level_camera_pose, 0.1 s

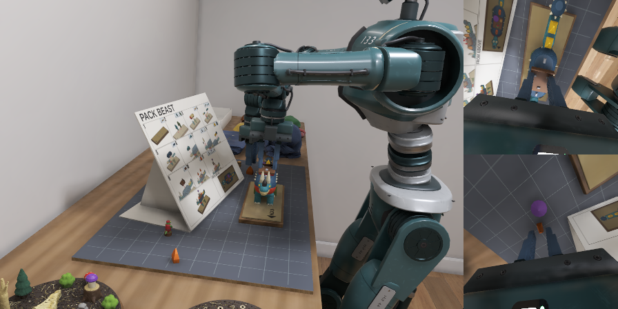R 91 404 1354, 0 100 0, -49 0 -87, 22. L 121 337 1106, -1 100 1, 99 1 -14, 28. Base. Camera 461, 2 28 96, 100 -7 0
R523601588500600500451500413022 L530584527499600501599501486028 B500500500

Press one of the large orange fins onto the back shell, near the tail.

R523606589500600500453500412022 L530587526499600501599501487026
